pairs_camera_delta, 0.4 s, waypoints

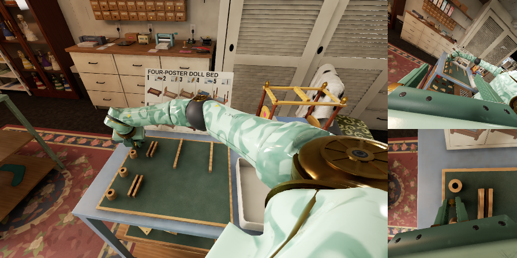R -254 68 720, -4 48 87, 100 -5 8, 17. L -479 263 -39, 21 -52 83, 92 -18 -34, 110. Base. Head -48 40. Camera 545, 0 -77 -64

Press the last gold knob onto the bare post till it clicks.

R: position x=+12 y=-32 z=-25 rotation rx=+0.0 ry=+0.0 rz=+0.0 grip=-17
